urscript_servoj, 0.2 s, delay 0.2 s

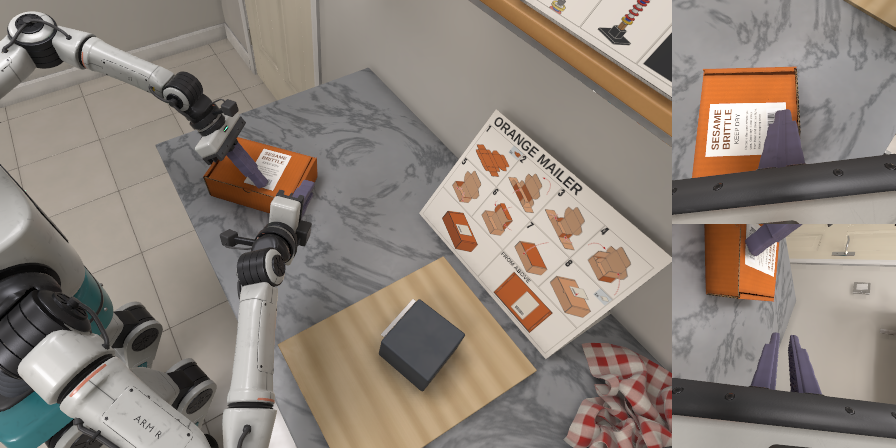R joints 14 71 -20 128 -134 31 -58, 537 -229 978, 82 44 -36, 35 10 93, 14. L joints 97 18 -106 86 -80 44 4, 533 -74 889, 19 -51 -84, -88 -47 8, 0. Torso joints 315. Base. Camera 148 -666 1694, 42 39 -82, 67 -74 0
servoj([0.2358, 1.2414, -0.3474, 2.2401, -2.3438, 0.5447, -1.0046]) # right
rq_move(227) # right
servoj([1.6955, 0.3110, -1.8478, 1.5032, -1.3903, 0.7684, 0.0785]) # left
rq_move(255) # left
set_torso([0.315])
set_base([0.000, 0.000, 0.0000])

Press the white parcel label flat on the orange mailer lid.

servoj([0.2315, 1.2439, -0.3429, 2.2447, -2.3476, 0.5453, -0.9999]) # right
rq_move(155) # right
servoj([1.7415, 0.3417, -1.8168, 1.5353, -1.3594, 0.8149, 0.0788]) # left
rq_move(175) # left
set_base([0.000, 0.000, 0.0001])
